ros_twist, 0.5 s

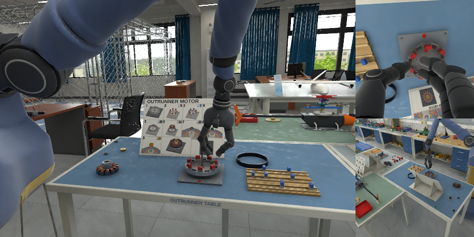R 367 -681 111, 17 12 -98, 31 94 16, 14, tips 0 -19 177, 15 18 178, -15 17 178. Base. Camera -493 -601 441, 97 6 -23, 5 -100 -4

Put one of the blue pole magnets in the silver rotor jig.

twist: {linear: {x: 0.016, y: -0.244, z: -0.004}, angular: {x: 0.13, y: -0.58, z: -0.51}}
gripper: {position: 0.013}
thumb: {thumb_x: 0.000, thumb_y: 0.000, thumb_z: 0.000}
index: {index_x: 0.000, index_y: 0.000, index_z: 0.000}
middle: {middle_x: 0.000, middle_y: 0.000, middle_z: 0.000}
cmd_vel: {linear: {x: 0.000, y: 0.000}, angular: {z: 0.000}}
